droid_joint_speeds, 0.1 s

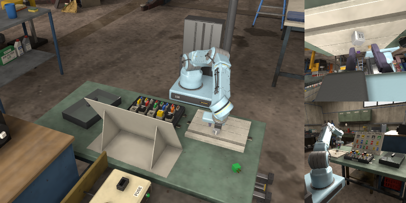R joints -38 58 -26 56 -13 119 -31, 570 298 73, -45 -5 -89, 9 -100 1, 36. Torso joints 489. Base. Camera 1688 454 941, -76 -34 -56, -41 91 -1

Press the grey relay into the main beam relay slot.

[0.24, 0.21, 0.12, -0.36, -0.14, 0.69, 0.03, 0.50, 0.000, 0.000, 0.000, 0.00]
